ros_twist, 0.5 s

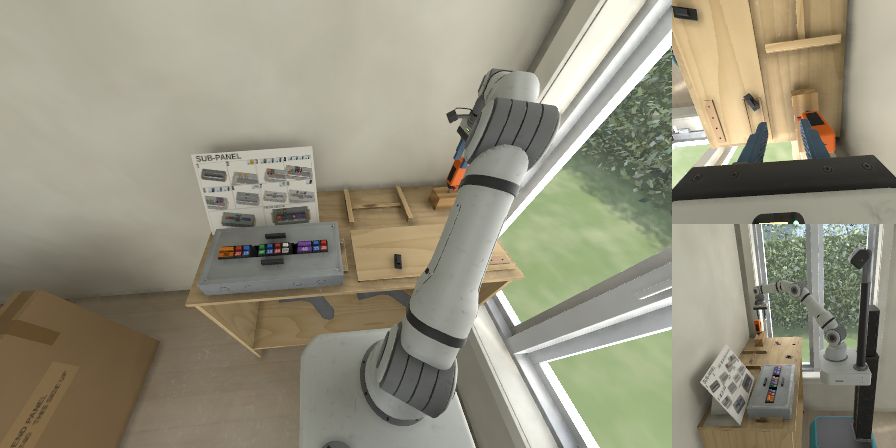R 620 -333 264, -1 0 -100, 100 -3 -1, 42. Base. Head -5 49. Camera 2 143 694, 65 -6 -76, -9 -100 0

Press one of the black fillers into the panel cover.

twist: {linear: {x: -0.191, y: 0.190, z: -0.034}, angular: {x: -0.01, y: 0.00, z: -0.17}}
gripper: {position: 0.042}
cmd_vel: {linear: {x: 0.000, y: 0.000}, angular: {z: 0.000}}
head: {pan: 0.00, tilt: 0.00}
